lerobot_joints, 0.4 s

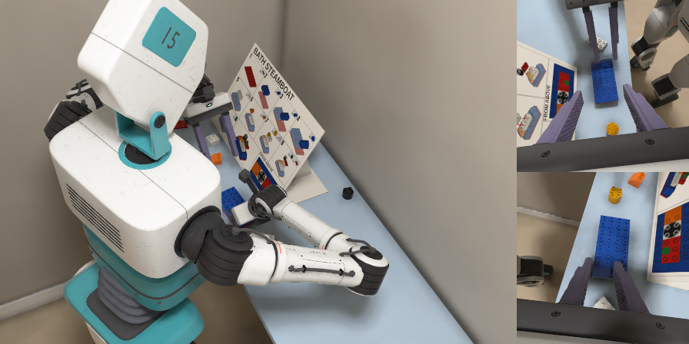R joints 62 36 -97 117 -130 47 14, 360 27 54, 15 54 -83, 97 -26 0, 37. L joints 41 45 -38 103 -89 92 -62, 410 149 155, -15 -54 -83, -97 26 0, 69. Torso joints 388. Base. Camera -416 -739 1433, 50 45 -74, 69 -72 2
{"right_j1.pos": 61.9, "right_j2.pos": 35.7, "right_j3.pos": -96.7, "right_j4.pos": 117.1, "right_j5.pos": -129.5, "right_j6.pos": 47.2, "right_j7.pos": 14.1, "right_grip.pos": 29, "left_j1.pos": 40.6, "left_j2.pos": 45.4, "left_j3.pos": -38.4, "left_j4.pos": 103.4, "left_j5.pos": -88.8, "left_j6.pos": 92.0, "left_j7.pos": -61.7, "left_grip.pos": 54, "t1.pos": 388.0, "forward.pos": 0.0, "left.pos": 0.0, "turn_left.pos": 0.0}

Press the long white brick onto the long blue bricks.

{"right_j1.pos": 61.7, "right_j2.pos": 32.9, "right_j3.pos": -96.2, "right_j4.pos": 115.3, "right_j5.pos": -129.5, "right_j6.pos": 48.1, "right_j7.pos": 14.8, "right_grip.pos": 1, "left_j1.pos": 40.6, "left_j2.pos": 45.4, "left_j3.pos": -38.4, "left_j4.pos": 103.4, "left_j5.pos": -88.8, "left_j6.pos": 91.9, "left_j7.pos": -61.8, "left_grip.pos": 54, "t1.pos": 387.9, "forward.pos": 0.0, "left.pos": 0.0, "turn_left.pos": 0.0}
